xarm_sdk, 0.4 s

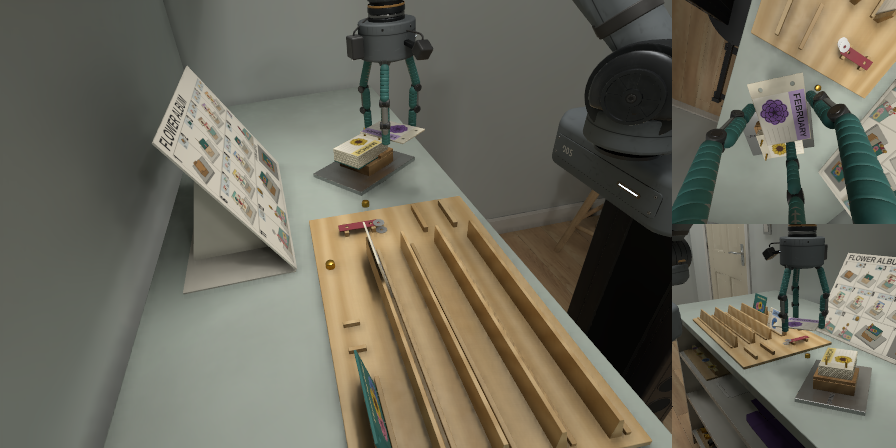R 398 -235 138, 0 0 -100, 37 93 0, 87. Camera 606 514 461, -9 -81 -58, -98 17 -9
arm.set_servo_cartesian([398.4, -235.4, 137.5, 179.9, -0.1, 158.3])
arm.set_gripper_position(579)

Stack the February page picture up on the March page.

arm.set_servo_cartesian([417.5, -276.0, 137.2, 180.2, -0.1, 197.2])
arm.set_gripper_position(508)
